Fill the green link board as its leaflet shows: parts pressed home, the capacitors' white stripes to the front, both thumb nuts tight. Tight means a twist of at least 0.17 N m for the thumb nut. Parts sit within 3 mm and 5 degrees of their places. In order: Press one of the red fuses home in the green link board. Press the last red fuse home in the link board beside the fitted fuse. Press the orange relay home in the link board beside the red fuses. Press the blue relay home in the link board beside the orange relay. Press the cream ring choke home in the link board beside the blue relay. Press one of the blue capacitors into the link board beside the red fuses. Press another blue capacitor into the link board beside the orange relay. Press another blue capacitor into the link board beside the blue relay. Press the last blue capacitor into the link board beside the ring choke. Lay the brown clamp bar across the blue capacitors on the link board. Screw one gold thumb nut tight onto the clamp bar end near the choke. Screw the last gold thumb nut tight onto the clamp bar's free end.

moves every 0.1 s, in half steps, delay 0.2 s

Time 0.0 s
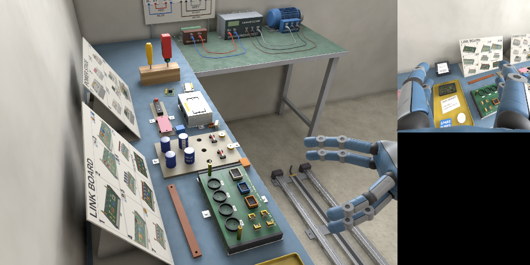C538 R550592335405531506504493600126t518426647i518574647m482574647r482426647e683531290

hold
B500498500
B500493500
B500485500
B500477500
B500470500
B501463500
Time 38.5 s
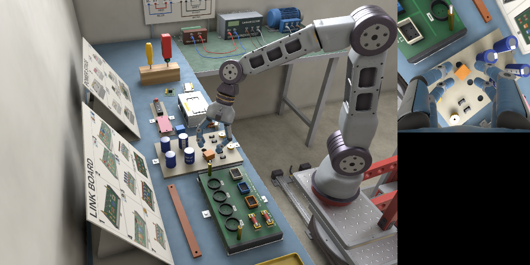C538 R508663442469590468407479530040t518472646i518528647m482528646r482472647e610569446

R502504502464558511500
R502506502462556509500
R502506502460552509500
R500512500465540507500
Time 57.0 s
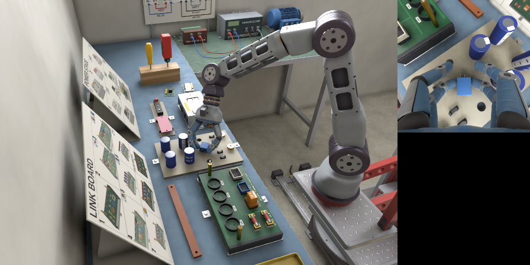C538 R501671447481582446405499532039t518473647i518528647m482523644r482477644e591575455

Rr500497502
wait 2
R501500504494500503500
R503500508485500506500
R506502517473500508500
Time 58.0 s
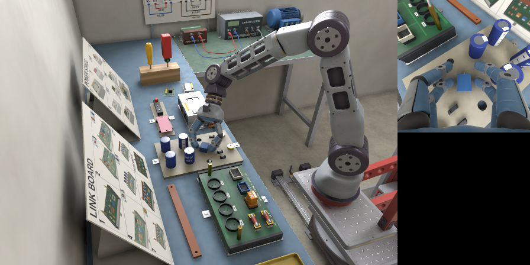C538 R502671450477571433405499532040t518473647i518528647m482528646r482472647e589576460

R504500513477500507500
R503502504487498504500
R502500502
R500500500500500500500
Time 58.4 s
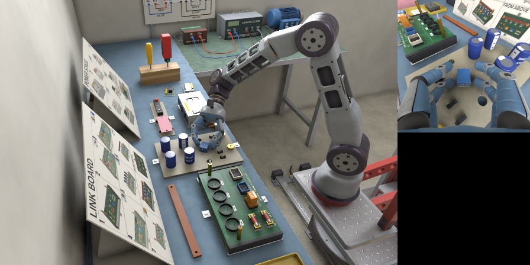C538 R503670453472552419405499532040t518473647i518528647m482528646r482472647e585580468

hold
hold
Rt500503500i500496500m500497500r500504500
Rt500505500i500495500m500496500r500505500
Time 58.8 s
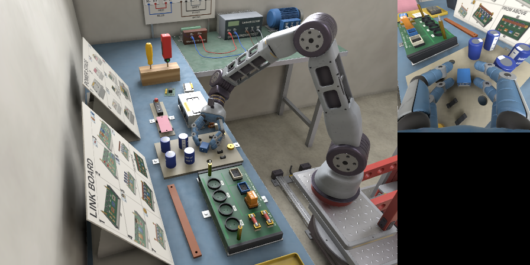C538 R504670454472550418405499532040t518473647i518528647m482528646r482472647e584580468

Rt500505500i500495500m500496500r500505500
Rt500505500i500495500m500496500r500505500
Rt500505500i500495500m500496500r500505500
Rt500503500m500496500
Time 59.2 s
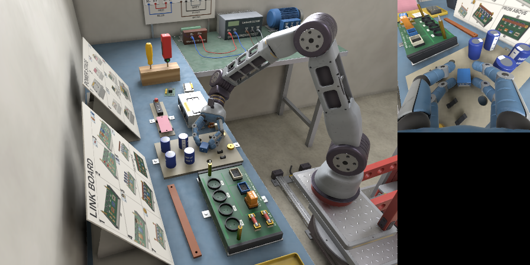C538 R504670454472550418405499532030t518478647i518523647m482524646r482477647e584580468

Ri500497499m500498500r500503499
Rt500507497i500488495m500488496r500513495
R500492498t500514494i500479491m500479491r500522490
R501474496503500496500t500515494i500479491m500476490r500525489
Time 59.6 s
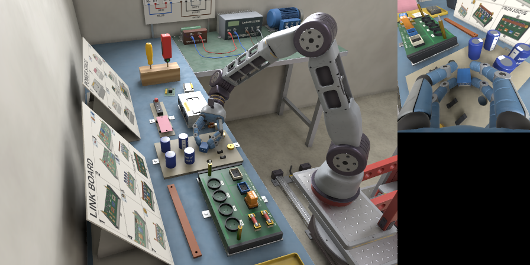C538 R504670454472550418405499532021t518482646i518518646m482521646r482480647e584580468

R506464487508502489500t500493503i500510504m500498501r500500501
R512468471513504478500
R518476454521508466500m500497501
R520480440528512457500m500496500
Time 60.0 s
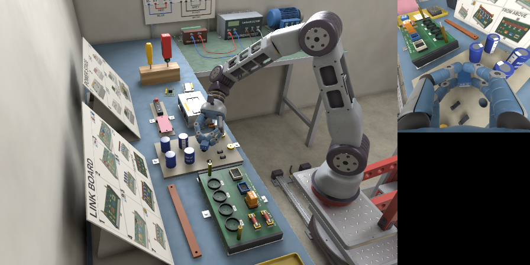C538 R505665451475556421406505533012t518485646i518513645m482521647r482480647e589577464

R523480432535514452500i500502501
R525480433537516450500m500495499r500503499
R525480433537518452500
R525482433538520455500r500504499
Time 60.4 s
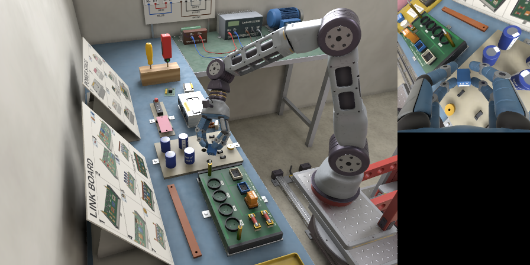C538 R510662438490577437414526545021t518482646i518519647m482520648r482479647e597573453

R523482430540522457500m500495498
R523482430540522459500r500505499
R525482431542522459500m500494498
R525484431543524461500r500506498
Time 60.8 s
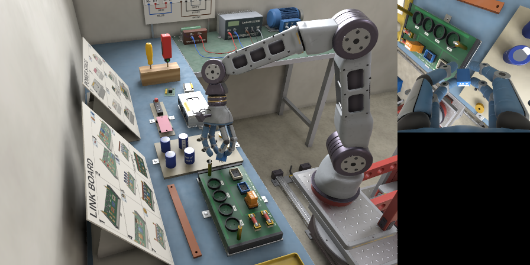C538 R515659427506590458429534562021t518482647i518519647m482520647r482479647e599571447

R525484431545524464500r500507498
R523486430547524466500m500494498
R523486432547524468500r500507498
R523484432548524470500r500508498
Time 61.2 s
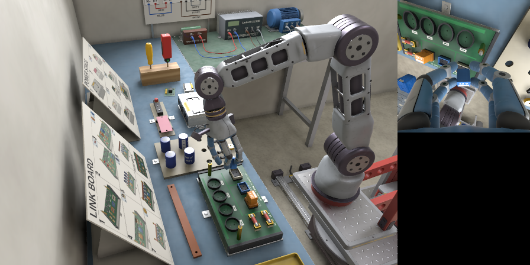C538 R521655412528595487452526584021t518482647i518519647m482520647r482479647e593574437

R522492438544520474500
R519504448537516481500m500493497
R512520467526512487500r500508497
R506536483513506492500r500509497
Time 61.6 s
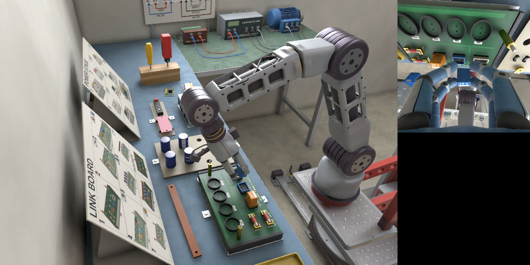C538 R525653401544590508467508594021t518482647i518519647m482520647r482480647e585577429

R503536494504502497500
R500520498m500492498
R500504500r500509497
Rm500491498
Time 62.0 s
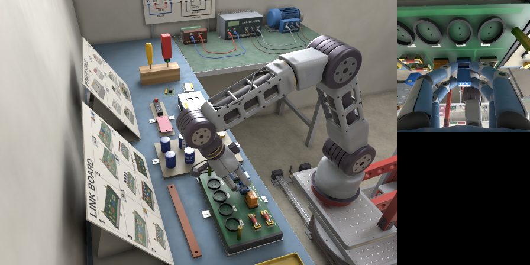C538 R527659398548586515471500596021t518482647i518519647m482520647r482480647e580581424

hold
Rr500509497
Rm500490497r500510497
R500502500502500502500
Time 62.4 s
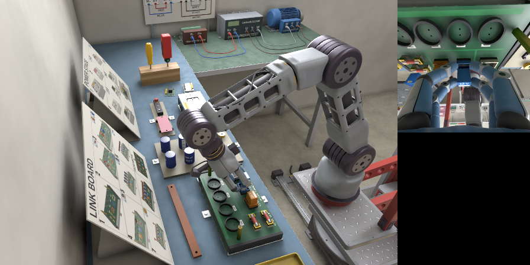C538 R527659398548587514471500596021t518482647i518519647m482520647r482480647e580581424

R500508500501502504500
R500514500501502506500m500489497
R500518500
R500514500m500489496r500511497
hold
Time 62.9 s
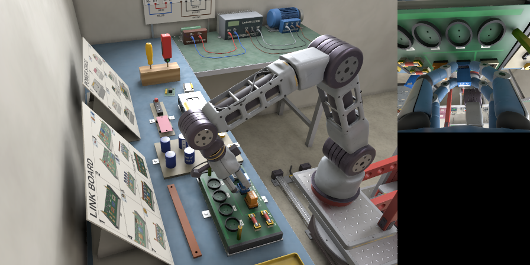C538 R527661398546588515472499596021t518482647i518519647m482520647r482480647e581580424

Rm500488496
hold
Rr500512496
Rt500498500i500502500m500490496r500510496
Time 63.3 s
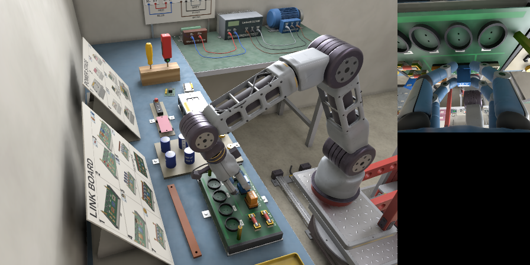C538 R527663398545588515472499596021t518482647i518519647m482519647r482480647e581580424

R500502500t500494500i500505500m500494497r500506497
Rt500494500i500506500m500497497r500504497
R500502500r500503497
R500502500m500498498r500503498
Rm500499499r500502499
Rr500501500
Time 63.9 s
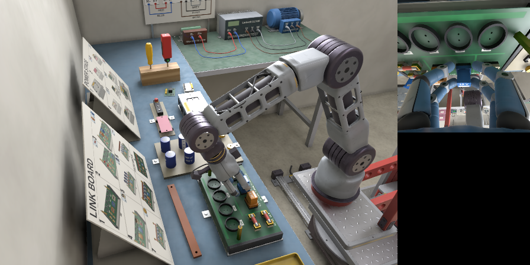C538 R527663398545588515472499596033t518476647i518524647m482520645r482480645e581580424

Rm500500501r500500499
Rm500501501r500499500
Rm500501501
Rm500501501r500498501
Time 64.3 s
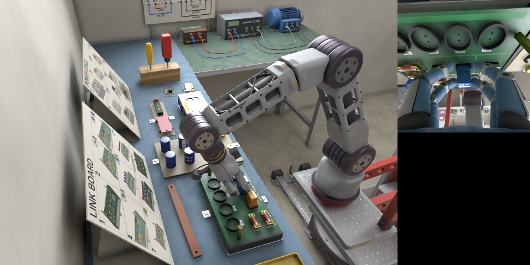C538 R527663398545588515472499596034t518475647i518525647m482522645r482479645e581580424

Rm500502501r500497502
Rm500502501
Rm500502500r500498501
hold
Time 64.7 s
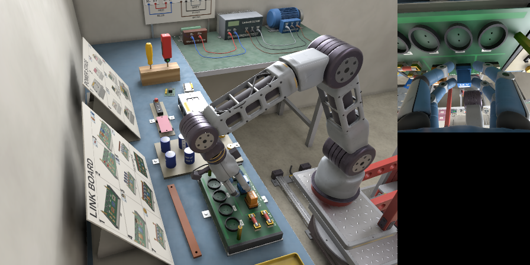C538 R527663398545588515472499596034t518475647i518525647m482524647r482476647e581580424

hold
R500490500
R500480500
R500474500
R500478500
R500486500
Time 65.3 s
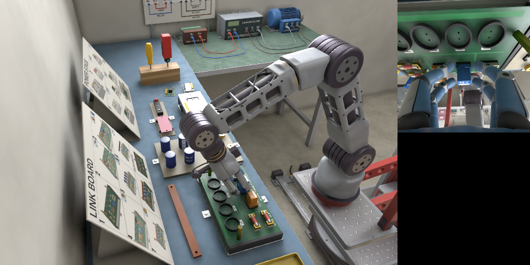C538 R527661398545588515472499596034t518475647i518525647m482525646r482475647e581580424

hold
hold
R500500500
hold
R500490500500500502500t500503500i500496500m500497500r500504500
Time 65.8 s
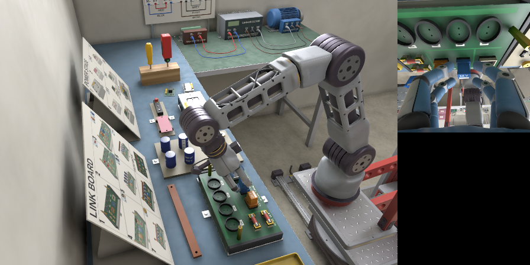C538 R527658398545588515472499596034t518475647i518525647m482525646r482475647e582580424

R500474500499500504500t500505500i500495500m500495500r500505500
R502466500497500510500t500505500i500495500r500505500
R504476501493500521500t500505500i500495500m500495500r500505500
R506486503490500533500t500505500i500495500m500495500r500505500
R508494503486500543500t500505500i500495500m500495500r500505500
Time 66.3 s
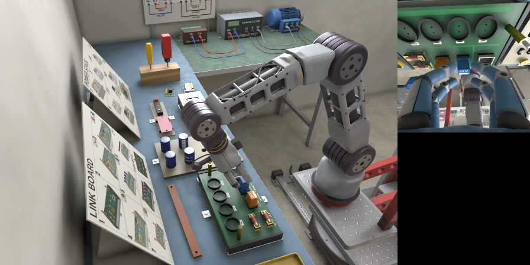C538 R527654398543589514472499596025t518480647i518521647m482521646r482480647e584578425

R508498503484500548500t500505500i500495500m500495500r500505500
R508498501483500550500t500505500i500494500m500495500r500505500
R508498501483498550500t500505500i500494500m500495500r500505500
R508500503483498552500t500505500i500494500m500495500r500506500
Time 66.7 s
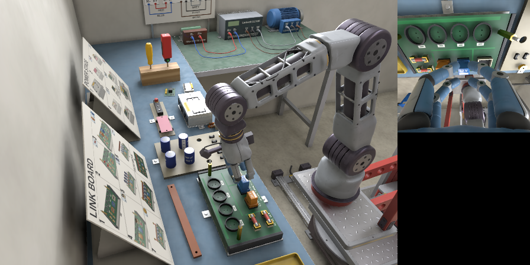C538 R527653399517598506472499596013t518486647i518515647m482515646r482485647e601572432

R508500503485500550500t500505500i500494500m500495500r500506500
R508500503486500547500t500505500i500494500m500495500r500506500
R508502501487500541500m500495500
R506502501490500531500t500504498i500493497m500495498r500506497
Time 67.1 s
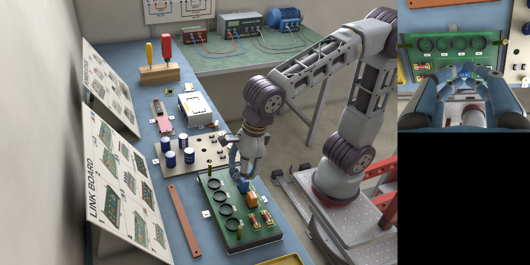C538 R528653399478597494472500596000t518493647i518507647m482509647r482493647e625568442

R502510500493500519500t500505498i500492496m500494497r500507497
R498522500
R496532499
R496532499m500494498
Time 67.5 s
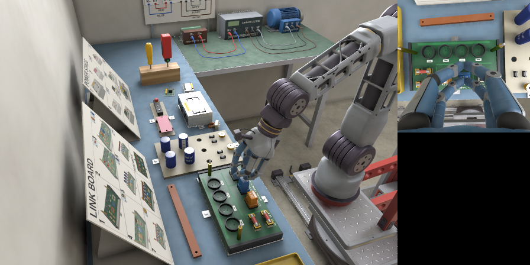C538 R528653399460591488472500596000t518494647i518506647m482507647r482495647e633568446

R496534499
R498530500t500504498i500493497m500494499
R498526502
Ri500494497m500496499r500504499
